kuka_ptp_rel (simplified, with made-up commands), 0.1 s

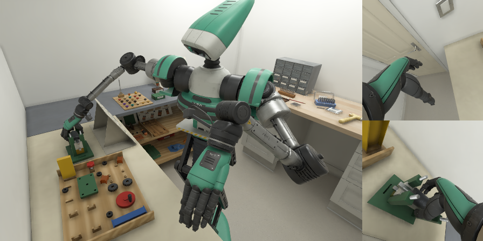R joints 67 103 -102 87 71 -23 20, 305 -682 967, -12 -17 -98, 93 -35 -5, 54, tips 15 11 124, 24 81 125, 6 80 125, -10 41 61, -22 40 55. L joints 52 45 -27 114 48 -102 36, 495 226 1234, 0 0 -100, -100 0 0, 96, tips 15 12 123, 21 -106 124, 4 -106 125, -13 -107 122, -28 -104 102. Torso joints 416. Base. Camera 796 372 1631, -73 -48 -48, -56 83 2

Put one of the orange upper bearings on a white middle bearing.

R: PTP_REL {A1 0.15, A2 0.68, A3 0.90, A4 0.62, A5 0.63, A6 -0.97, A7 -0.91}
R: GRIP(52.4)
